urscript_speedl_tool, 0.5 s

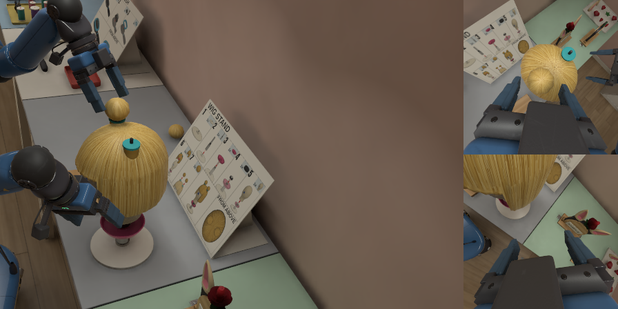R -173 777 740, 42 85 32, 90 -35 -26, 94. L -194 628 991, 50 83 -24, -43 0 -90, 80. Base. Camera 1826, 9 60 79, 99 -15 0

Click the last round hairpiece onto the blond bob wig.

speedl(in_tool([0.000, 0.000, 0.000, 0.00, 0.00, 0.00]), a=5) # right
rq_move(1) # right
speedl(in_tool([-0.103, -0.096, -0.053, 0.17, 0.28, -0.25]), a=5) # left
rq_move(39) # left
set_base([0.000, 0.000, 0.000])
